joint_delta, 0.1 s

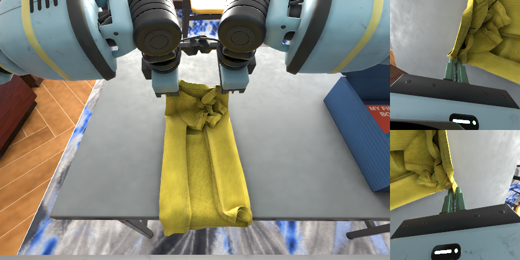R joints 130 24 -95 97 76 -82 -19, 586 -75 86, 34 -1 -94, 94 7 34, 5. L joints 125 22 -88 97 73 -87 -11, 578 58 85, 34 0 -94, -94 -6 -34, 4. Torso joints 304. Base. Head 0 54. Camera 218 0 414, 58 0 -81, 0 -100 0

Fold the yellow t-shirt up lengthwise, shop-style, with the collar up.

R501501500504499499503498 L501501500504499499503498 B498500500 E500499
